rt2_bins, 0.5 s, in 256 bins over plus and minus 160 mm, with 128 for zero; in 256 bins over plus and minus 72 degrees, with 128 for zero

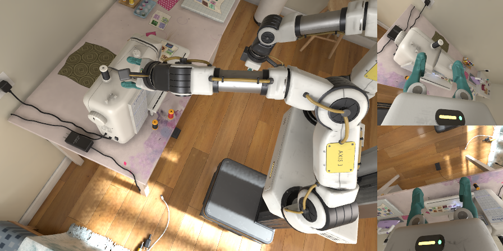R 355 -190 316, 0 0 -100, 0 100 0, 72. L 660 74 431, 83 -14 -55, 17 -87 47, 52. Camera 413 401 950, 7 -44 -90, -91 -39 12

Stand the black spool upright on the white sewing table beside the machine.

0 128 128 128 128 128 128 0 186 112 91 175 107 99 71
